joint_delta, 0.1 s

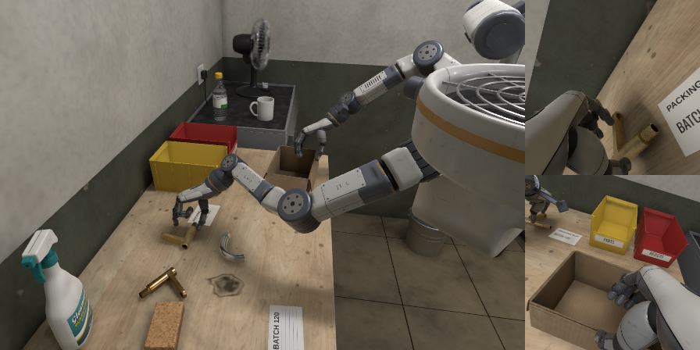R joints 113 12 -146 81 -165 -16 -46, 508 37 1032, -21 32 -92, 79 61 3, 44, tips 15 17 125, 21 76 125, 4 76 125, -12 77 122, -28 79 109. L joints 40 43 -31 64 2 -76 47, 513 500 948, -19 37 -91, -70 -70 -14, 32, tips 15 -14 124, 15 -79 125, 6 -44 74, -10 -40 67, -21 -39 60. Torso joints 674. Camera -211 789 1587, 67 -52 -53, -60 -80 2

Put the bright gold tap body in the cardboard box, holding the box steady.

R508544498546498512466501t500500500i500500500m500500500r500500500l500500500 L500500500499500501500501t500500500i501499500m500500499r500499499l500499499
